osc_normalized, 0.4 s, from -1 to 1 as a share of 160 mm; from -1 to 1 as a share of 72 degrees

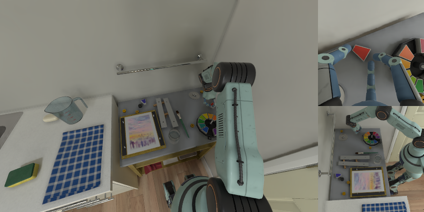R 474 -341 46, -28 -37 -88, -64 76 -12, 42, tips 0 -60 147, 12 7 147, -12 7 147. Base. Camera 46 191 700, 61 -16 -78, -25 -97 0

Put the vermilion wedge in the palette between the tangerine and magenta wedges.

[0.002, -0.045, -0.093, 0.000, 0.000, 0.000, 0.41, 0.000, 0.000, 0.000, 0.000, 0.000, 0.000, 0.000, 0.000, 0.000, 0.000, 0.000, 0.000]
